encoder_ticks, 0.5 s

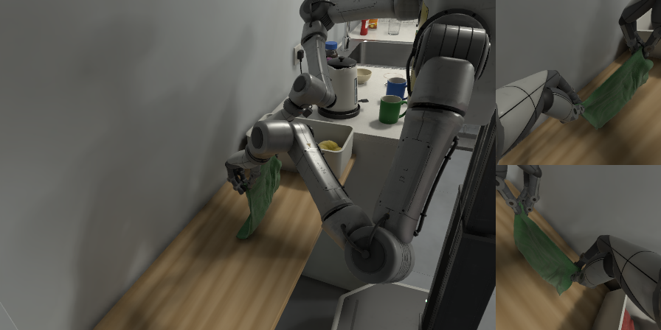R joints 77 34 -112 122 16 -65 117, 501 29 185, -3 9 -100, 95 31 0, 0, tips 17 44 135, 26 55 136, 3 50 135, -11 49 131. L joints 5 38 -25 132 25 -78 31, 502 231 197, -2 -8 -100, -96 29 -1, 0, tips 19 -51 132, 20 -63 136, 5 -57 134, -12 -54 132. Torso joints 918. Camera 139 1014 818, 35 -77 -54, -92 -38 -6
2923,2434,768,3430,2227,1307,3384,0,17,44,135,26,55,136,3,50,135,-11,49,131,2108,2480,1761,3546,2335,1163,2395,0,19,-51,132,20,-63,136,5,-57,134,-12,-54,132,918

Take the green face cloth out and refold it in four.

2874,2411,744,3437,2170,1265,3411,0,21,78,117,19,33,126,6,41,130,-11,51,132,2034,2470,1741,3550,2279,1214,2381,0,21,-74,119,21,-40,127,6,-50,130,-12,-54,132,919
